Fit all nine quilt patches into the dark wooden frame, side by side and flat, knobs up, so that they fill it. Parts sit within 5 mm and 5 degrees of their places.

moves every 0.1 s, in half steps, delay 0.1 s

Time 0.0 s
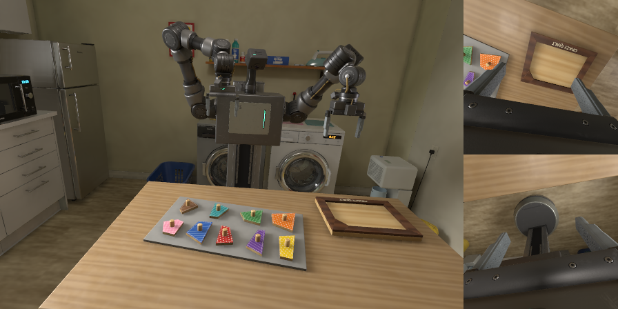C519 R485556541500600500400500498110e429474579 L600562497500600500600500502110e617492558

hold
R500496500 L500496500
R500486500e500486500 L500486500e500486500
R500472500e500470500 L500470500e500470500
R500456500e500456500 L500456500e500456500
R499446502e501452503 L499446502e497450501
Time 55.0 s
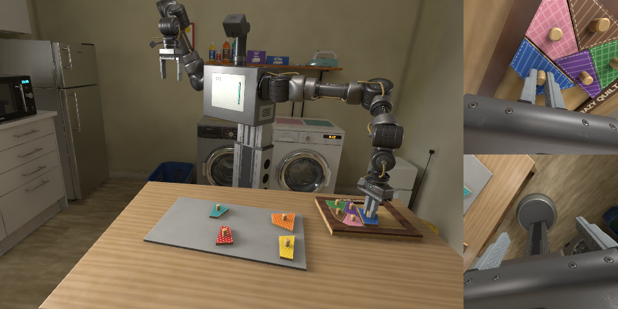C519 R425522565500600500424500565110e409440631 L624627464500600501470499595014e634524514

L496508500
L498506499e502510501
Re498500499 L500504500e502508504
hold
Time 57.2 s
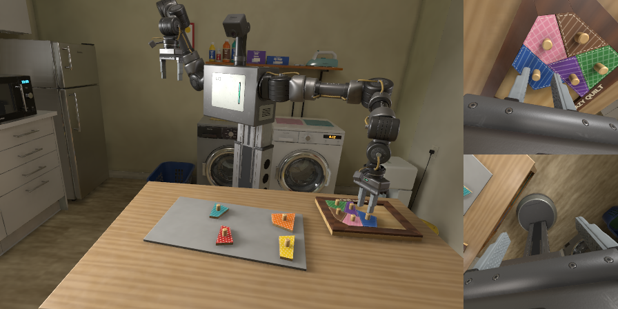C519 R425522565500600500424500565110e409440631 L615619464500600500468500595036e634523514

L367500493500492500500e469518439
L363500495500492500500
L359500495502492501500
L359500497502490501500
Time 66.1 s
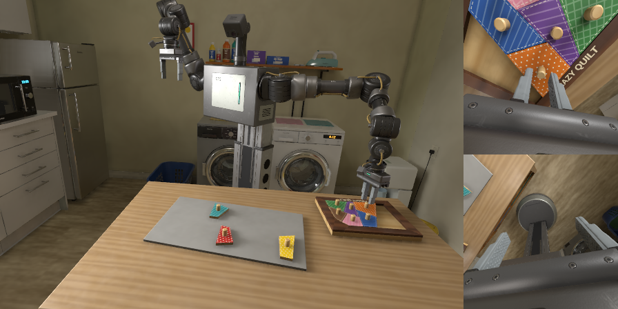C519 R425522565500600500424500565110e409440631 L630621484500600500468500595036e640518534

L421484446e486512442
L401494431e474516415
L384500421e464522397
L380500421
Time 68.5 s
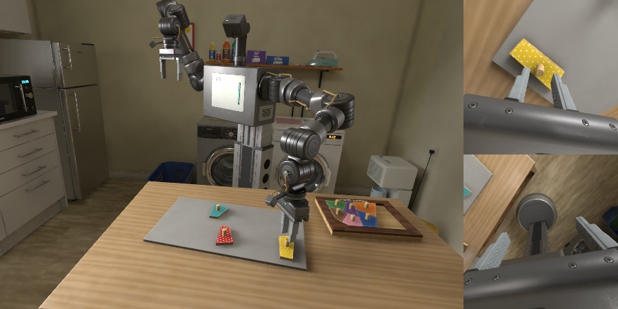C519 R425522565500600500424500565110e409440631 L543626424500600500468500595036e580534466

L501530498
L500528500
L500520500
L500510500
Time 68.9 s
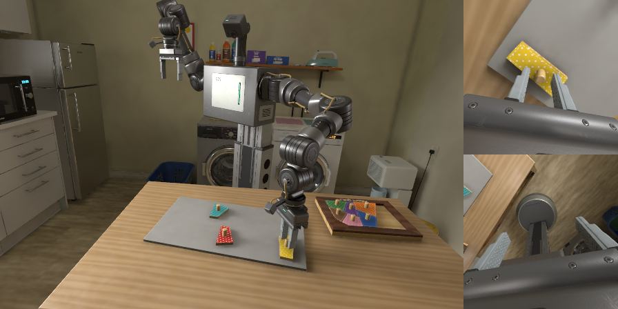C519 R425522565500600500424500565110e409440631 L543631424500600500468500595036e579536465

hold
hold
L500500500500500500464
hold
hold
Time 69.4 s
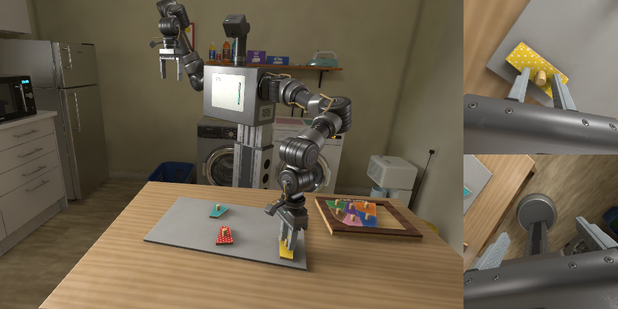C519 R425522565500600500424500565110e409440631 L543631424500600500468500595028e578537465

hold
hold
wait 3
L499492502
L499482502
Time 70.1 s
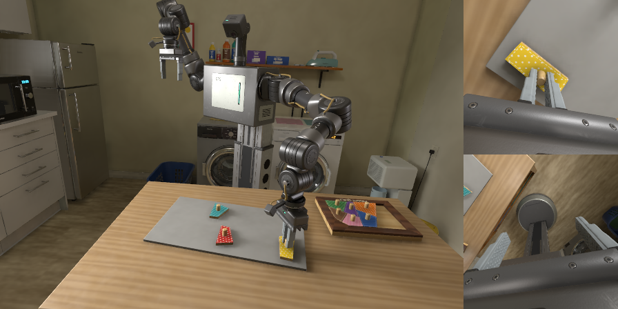C519 R425522565500600500424500565110e409440631 L543631424500600500468500595014e578537465

L500466500
L502456501500498500500
L510450503500492500500
L521450508500482500500e531470511
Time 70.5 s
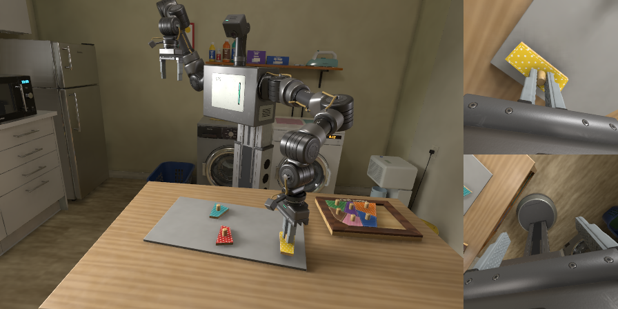C519 R425522565500600500424500565110e409440631 L543625424500600500467500594014e581533466

L539460516500466500500e543472514
L556472524500450500500e557478525
L572488532500436500500
L583496533500428500500
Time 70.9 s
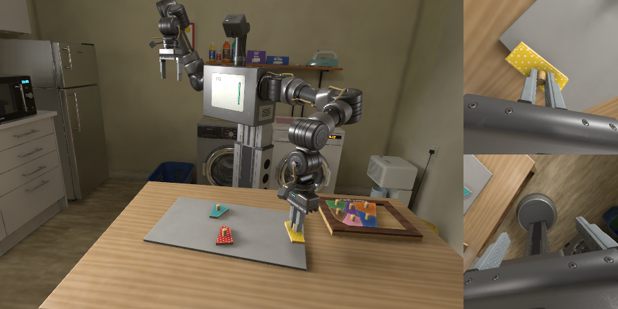C519 R425522565500600500424500565110e408439631 L551617427500600500444500583014e592529470

L588500536502424501500
L586498535502422501500
L585500537500422500500
L588500536500422500500
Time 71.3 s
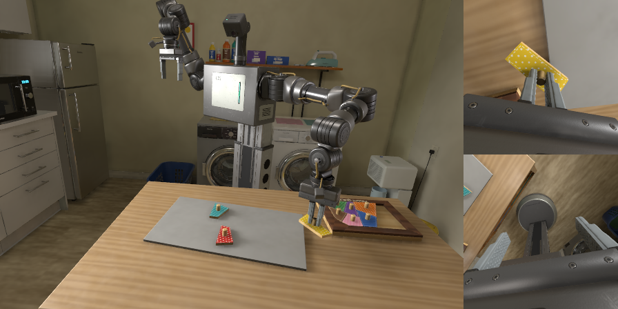C519 R425522565500600500424500565110e408440630 L568617434500600500410500544014e606528479

L588500536500422500500
L588498536500422500500
L588500536501422498500
L588500536501422498500
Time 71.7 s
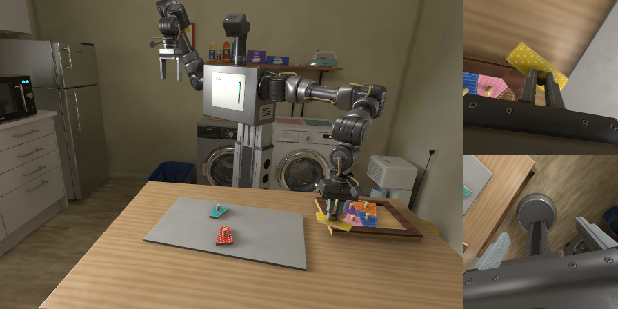C519 R425522565500600500424500565110e408440630 L586617442500600500400500492014e618526490

L588500536500422500500e547494554
L586498535500424500500e543496556
L586498535500422500500e542496555
L588498536500422500500e535492554
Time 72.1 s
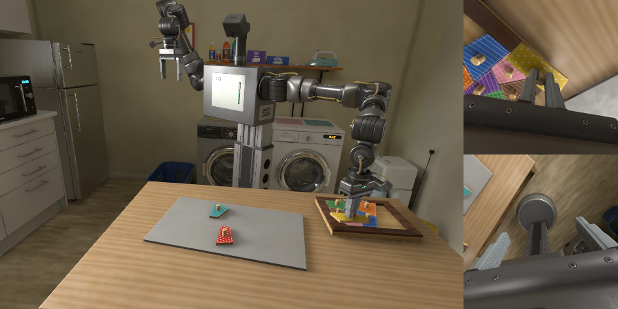C519 R425522565500600500424500565110e409440631 L603617449500600500418500442014e626525501

L590500537500422500500e533494555
L588500536500422500500e532494552
L588500536501422498500e528498547
L586498535500424500500e525500548
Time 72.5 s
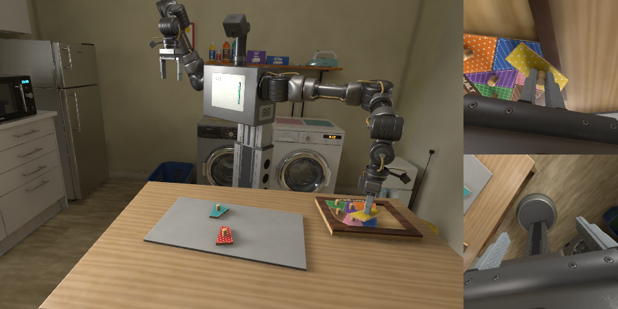C519 R425522565500600500424500565110e409440631 L620618456500600500460500408014e632523511

L577500532500430500500e520502540
L565500527498440499500e516504535
L549502520501456498500
L532504512501472498500
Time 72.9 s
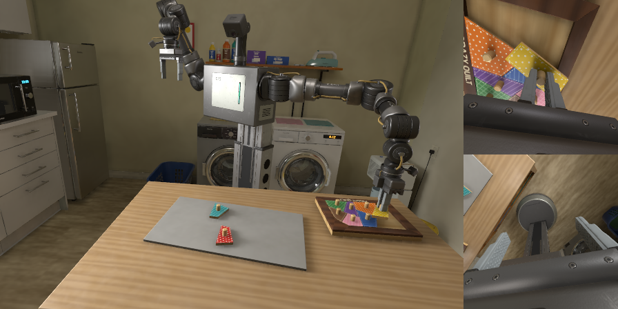C519 R425522565500600500424500565110e408439630 L635617462500600500505500400014e636524518

L515508507501486498500
L505510503
L500508500
L500506500
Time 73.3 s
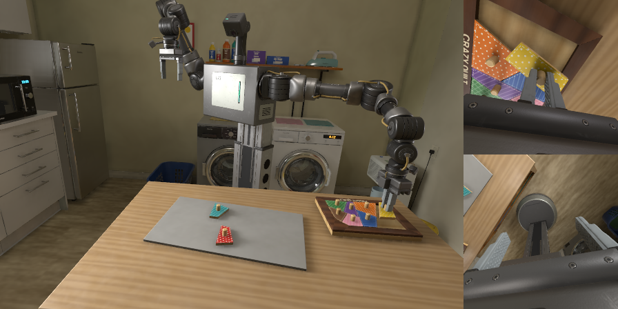C519 R425522565500600500424500565110e408439630 L638619463500600500514500401014e636525518

L500502500499500502500
hold
hold
hold
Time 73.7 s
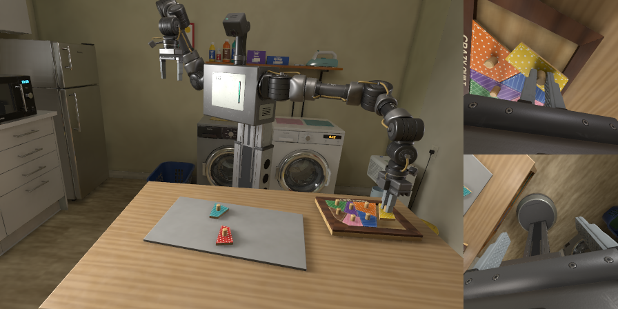C519 R425522565500600500424500565110e408439630 L638620463500600500514500401014e636525519

L500508500
L500518500
L500528500
L500530500
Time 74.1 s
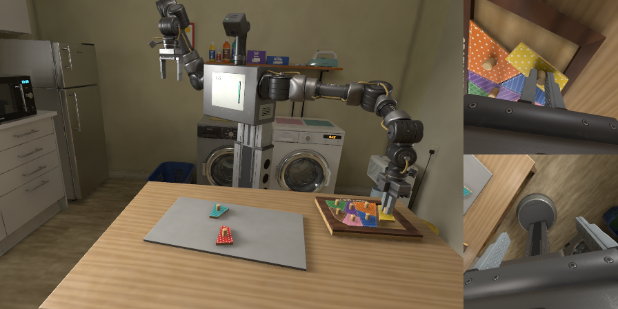C519 R425522565500600500424500565110e408439630 L638623463500600500514500401014e635526518

L499526502
L498520499
L497516498
L493512496
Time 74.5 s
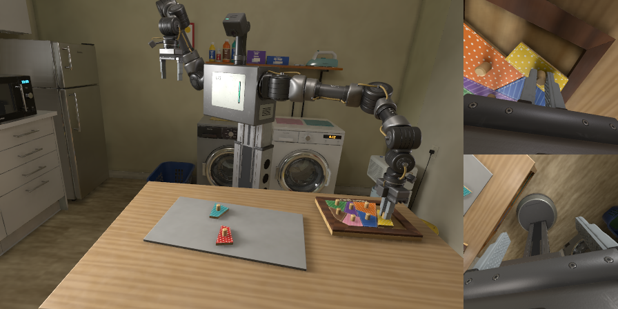C519 R425522565500600500424500565110e408439630 L638628463500600500514500401014e635527516

L496510500
L498506499
L500504500
hold
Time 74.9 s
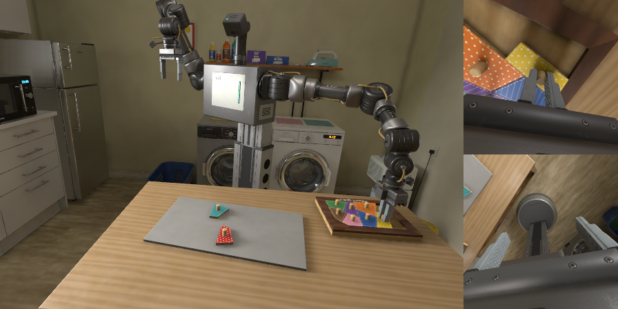C519 R425522565500600500424500565110e408439630 L637629463500600500514500401014e634527515

hold
hold
L500500500500500500513
hold
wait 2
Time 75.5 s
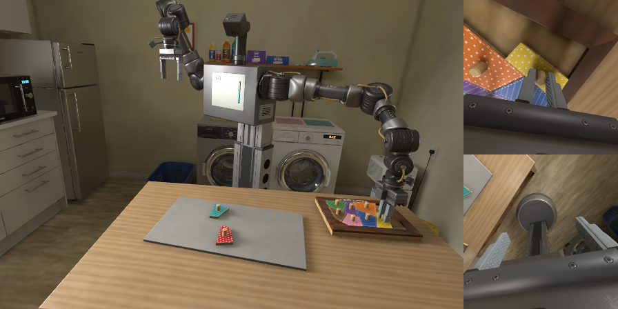C519 R425522565500600500424500565110e408439630 L637629463500600500514500401027e634527515

hold
hold
L500490500
L499478502
L496462500
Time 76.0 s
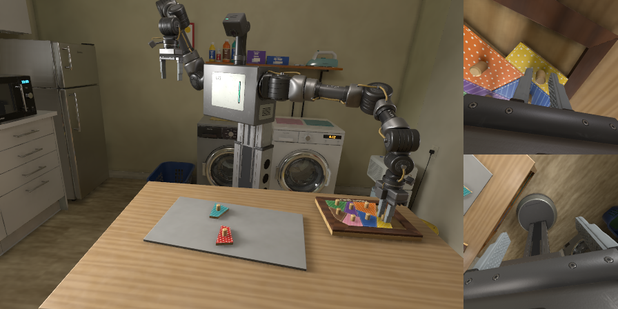C519 R425522565500600500424500565110e408439630 L637627463500600500514500401027e635527516

L487454499500498500509e508494514
L466456494
L442466488500498500500e497488493
L411482482501496498500e487484471
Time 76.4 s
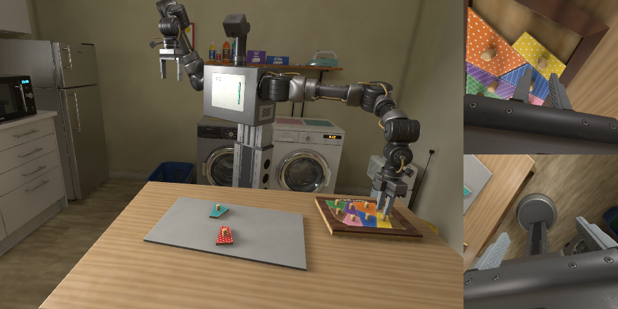C519 R425522565500600500424500565110e409440631 L631619462500600499515499401036e635525517

L385496478500494500500
L368502475502494501500
L364498474502494501500
L362498473500494500500
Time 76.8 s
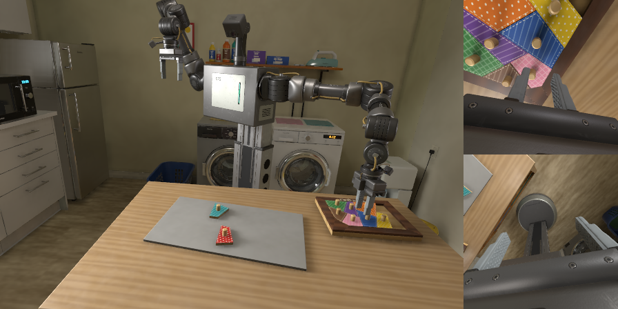C519 R425522565500600500424500565110e409440631 L607619457500600500519500402036e630525507

L362500473500494500500
L364500474500494500500
L362500473500494500500
L362500473500494500500
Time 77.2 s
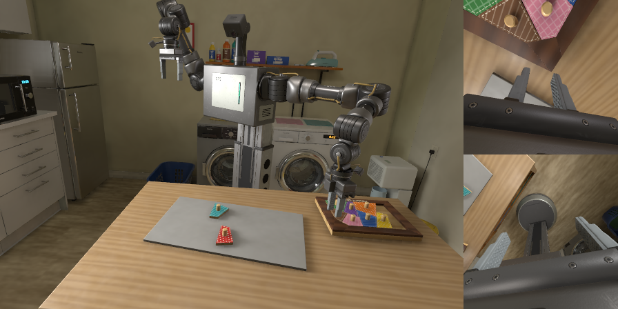C519 R425522565500600500424500565110e409440631 L580619451501600500523500403036e619527491

L362500473502494501500
L362500473501494503500e407502421
L364500474499494502500e400498426
L365498473
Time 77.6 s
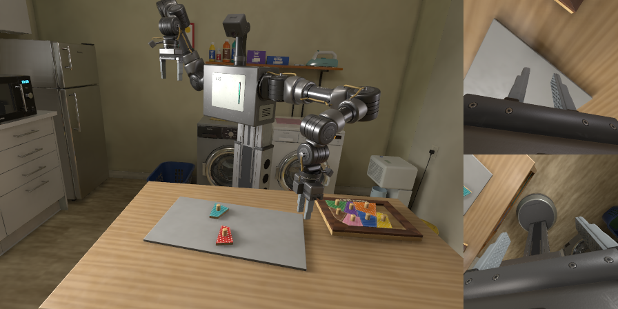C519 R425522565500600500424500565110e408440631 L553619446500600500527500404036e600528476

L362498473500494500500
L361498475500494500500
L364500474500494500500
L364502474500494500500e370490464
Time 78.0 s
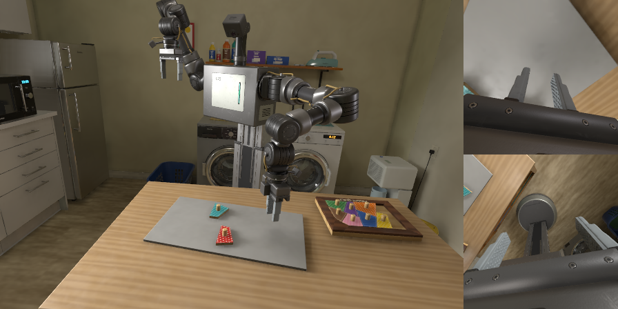C519 R425522565500600500424500565110e409440631 L526619440500600500531500405036e577529464

L364504474500494500500e360478472
L375506474499496502500
L394512478499496502500
L425520485
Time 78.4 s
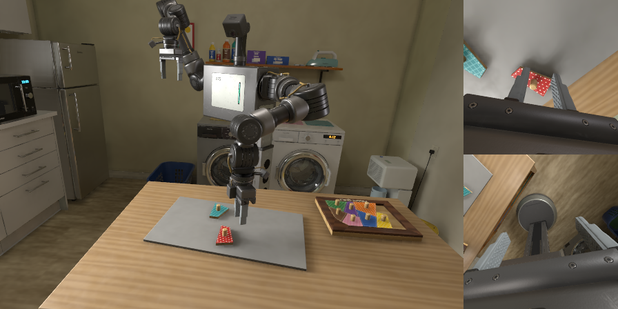C519 R425522565500600500424500565110e409440631 L501620435500600500534500406036e552527460

L451524492500498500500
L477520496
L492514498
hold
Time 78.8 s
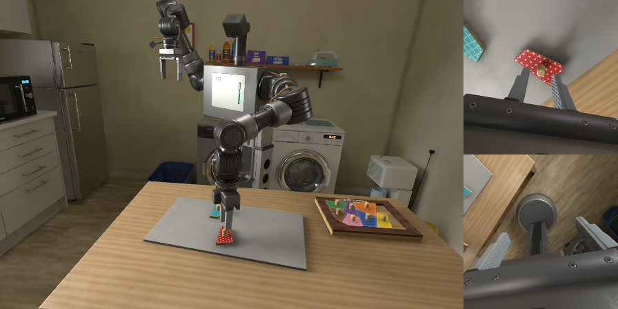C519 R425522565500600500424500565110e409440631 L494624434500600501535501406036e543530460

L500502500
hold
hold
L500506500
L501512498
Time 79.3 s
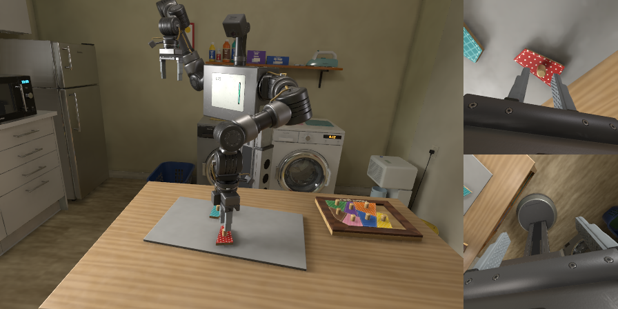C519 R425522565500600500424500565110e409440631 L494625434500600500535500406036e543531460

L499522497
L498530499
L499530502
L500520500
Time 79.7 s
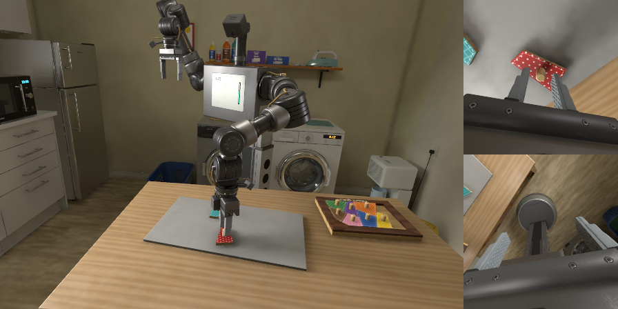C519 R425522565500600500424500565110e409440631 L494630434500600500535500406036e542534460

L500510500
hold
hold
L500498500500500500464
hold
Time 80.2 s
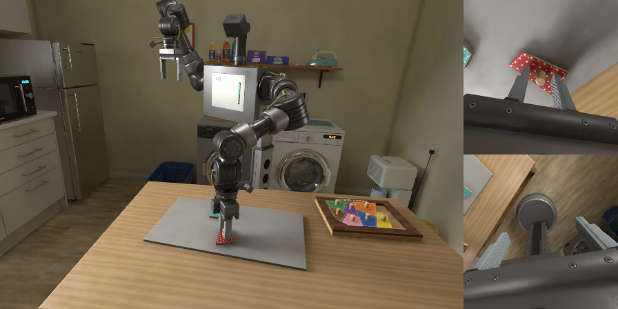C519 R425522565500600500424500565110e409440631 L494631434500600500535500406036e542535460

hold
hold
hold
hold
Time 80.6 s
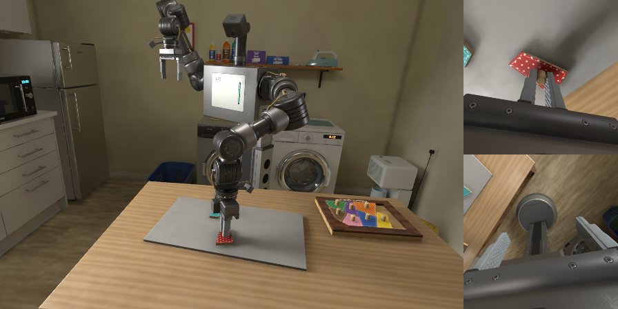C519 R425522565500600500424500565110e409440631 L494631434500600500535500406014e542535460

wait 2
L500492500
L500482500
L500468500
L503458502
L514450504
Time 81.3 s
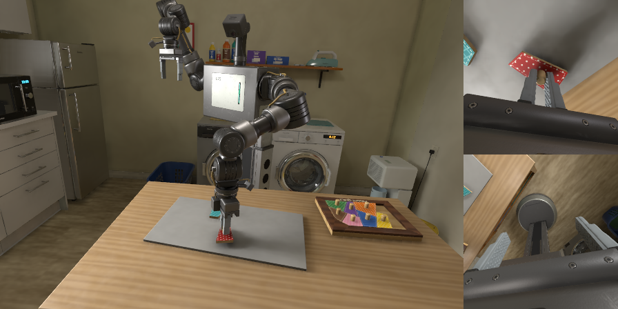C519 R425522565500600500424500565110e409440631 L494627434500600500535500406014e543532460

L534450506e542462497
L564460510500502500500
L591472515
L619486520500504500500
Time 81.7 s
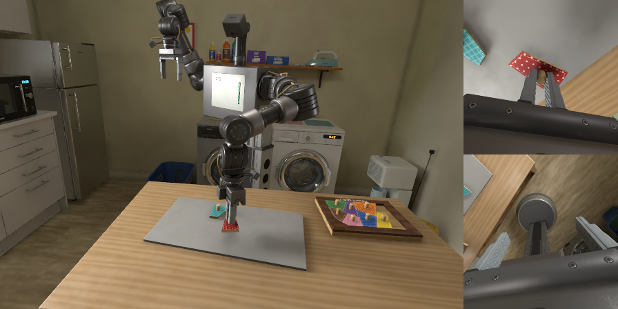C519 R425522565500600500424500565110e408440631 L503618435500600500534500406014e556526460

L631494523500504500500
L642500524500506500500
L642500524
L642500524501504498500
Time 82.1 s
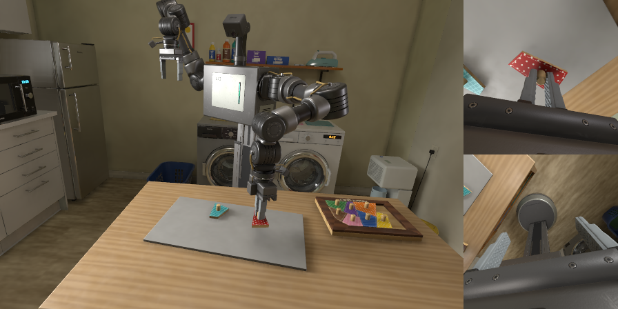C519 R425522565500600500424500565110e408440631 L529617440500600499531500405014e582526466

L641500526501504498500
L642500524501506498500
L642500524500506500500
L642500524500506500500
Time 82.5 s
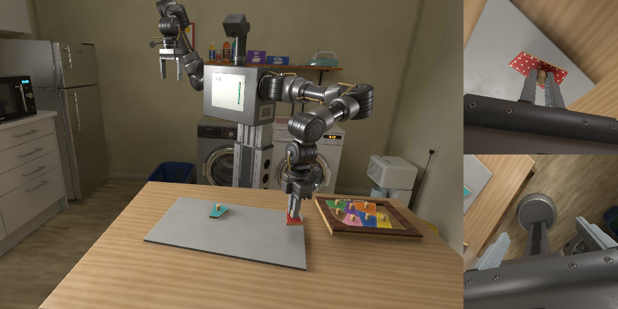C519 R425522565500600500424500565110e408440631 L557617445500600500528500404014e605526479

L642500524500504500500
L640498523500504500500
L639500525500504500500e572510583
L639500525501504498500e563502582
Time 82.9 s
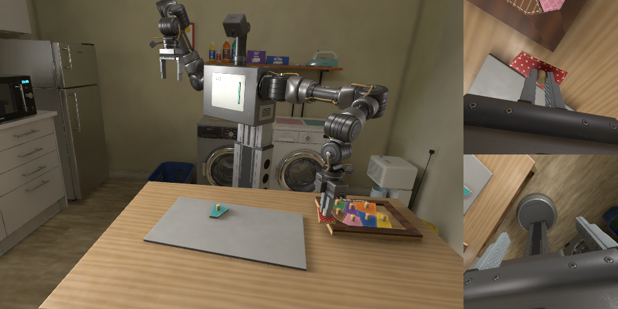C519 R425522565500600500424500565110e408440631 L585617450499600500525500403014e622528496

L639502525501504498500e551488570
L643500523501506498500e540470561
L643498523498506499500
L640496523498504499500
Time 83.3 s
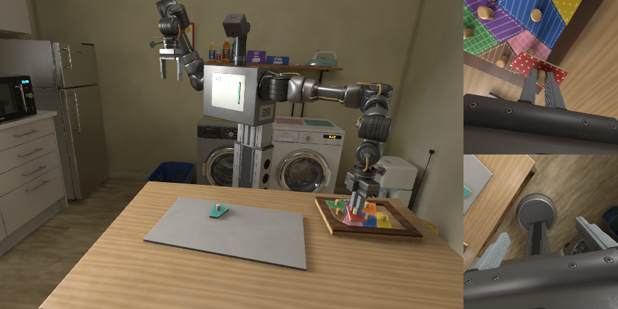C519 R425522565500600500424500565110e409440631 L613618455500600501521501402014e631524508

L639498525498504499500
L625500521
L608500518500504500500
L579502512501504498500
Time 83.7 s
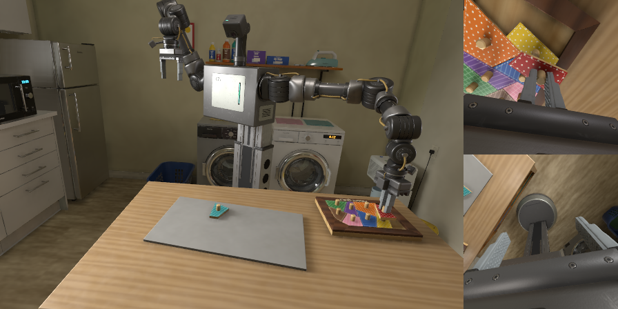C519 R425522565500600500424500565110e409440631 L639617459499600500519500402014e634521514

L550504509
L523508504
L509510501
L500510500
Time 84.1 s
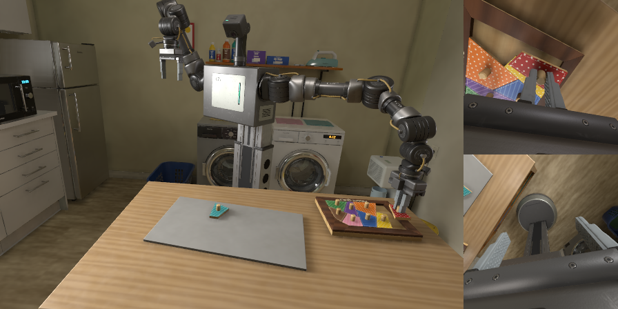C519 R425522565500600500424500565110e409440631 L648618461500600500517500402014e633521514

L498508499
hold
hold
hold
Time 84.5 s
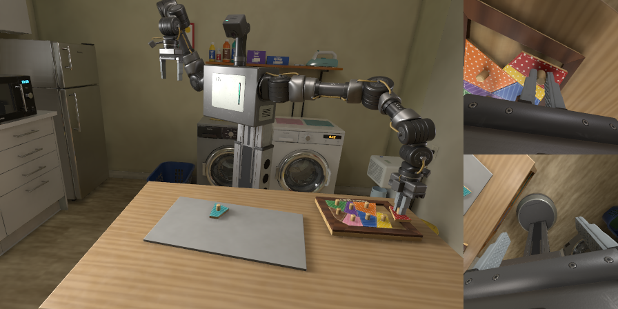C519 R425522565500600500424500565110e409440631 L648620461500600500517500402014e633522513

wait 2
L499508502
L501516503
L500526500
L500528500
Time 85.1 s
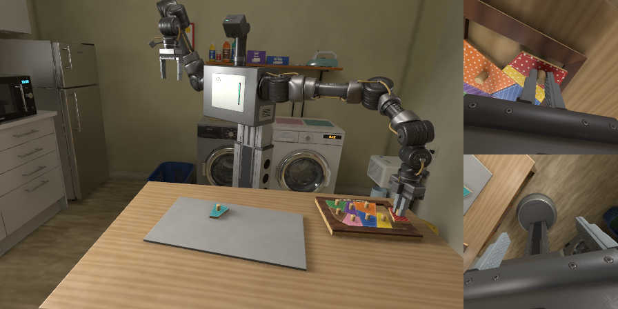C519 R425522565500600500424500565110e409440631 L648623461500600500517500402014e633523512

L500526500
L500522500
L498516499e498514496
L498512499
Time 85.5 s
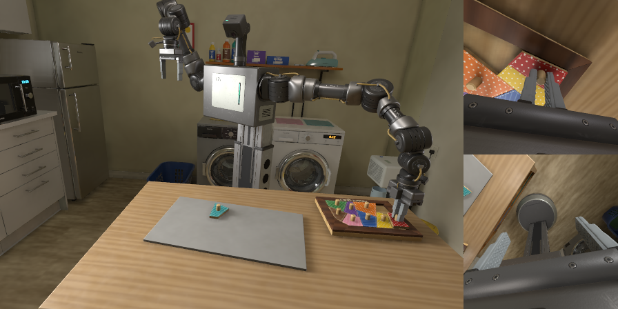C519 R425522565500600500424500565110e409440631 L648628461500600500517500402014e632525511

L498508499
L500508500
hold
hold
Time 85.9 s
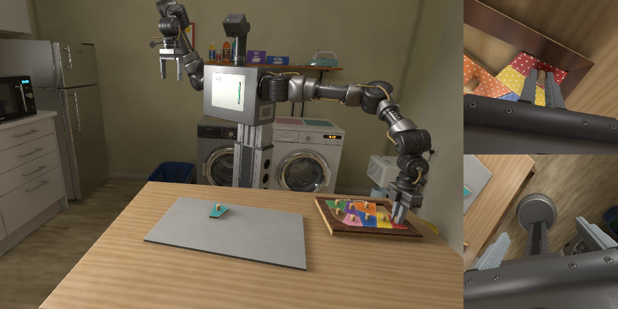C519 R425522565500600500424500565110e408440631 L648629461500600500517500402014e632526510

hold
L500500500500502500513
hold
hold
hold
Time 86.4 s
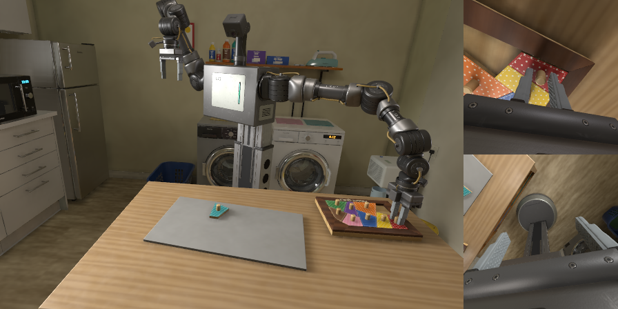C519 R425522565500600500424500565110e408440631 L648629461500600500517500401027e632526510

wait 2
L500490500
L500478500
L495462501500498500500
L487454502500498500509
